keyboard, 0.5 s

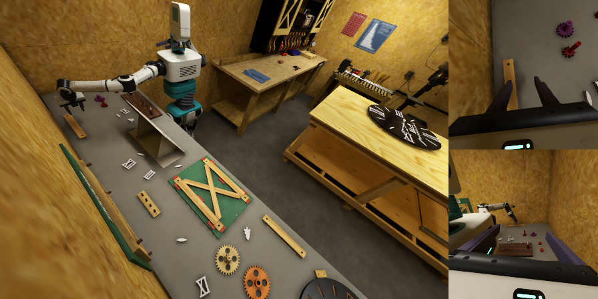R -424 543 1550, -64 16 -75, -72 21 66, 128. L -844 833 901, -33 90 29, 66 0 75, 60. Base. Camera 930, 16 74 66, 98 -21 0

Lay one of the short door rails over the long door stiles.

L> a20 f31 s32 z12
